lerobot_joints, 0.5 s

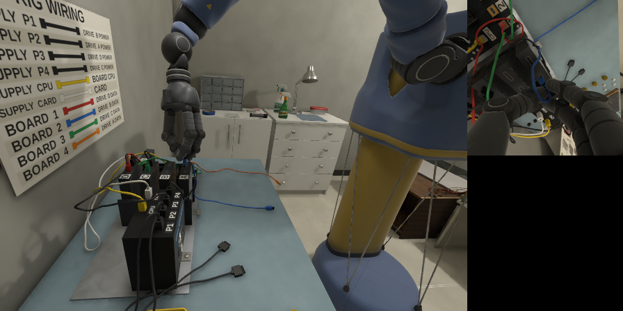R joints 153 46 94 93 55 28 68, 280 -987 1007, 37 8 -93, 50 82 27, 0, tips 0 -8 176, 15 10 179, -15 5 177. Torso joints 685. Base. Camera 787 -902 1231, -91 9 -41, 7 100 7
{"j1.pos": 152.7, "j2.pos": 46.5, "j3.pos": 93.9, "j4.pos": 93.5, "j5.pos": 55.3, "j6.pos": 28.2, "j7.pos": 68.1, "grip.pos": 0, "thumb_x.pos": 0.0, "thumb_y.pos": -7.7, "thumb_z.pos": 176.3, "index_x.pos": 15.2, "index_y.pos": 9.9, "index_z.pos": 178.6, "middle_x.pos": -15.2, "middle_y.pos": 5.1, "middle_z.pos": 177.4, "t1.pos": 685.1, "forward.pos": 0.0, "left.pos": 0.0, "turn_left.pos": 0.0}

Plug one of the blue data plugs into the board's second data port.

{"j1.pos": 143.4, "j2.pos": 41.9, "j3.pos": 91.3, "j4.pos": 97.1, "j5.pos": 52.2, "j6.pos": 31.9, "j7.pos": 65.9, "grip.pos": 0, "thumb_x.pos": 0.0, "thumb_y.pos": -3.6, "thumb_z.pos": 174.6, "index_x.pos": 15.2, "index_y.pos": 4.3, "index_z.pos": 176.3, "middle_x.pos": -15.2, "middle_y.pos": 3.1, "middle_z.pos": 176.4, "t1.pos": 684.5, "forward.pos": -0.1, "left.pos": 0.0, "turn_left.pos": 0.0}
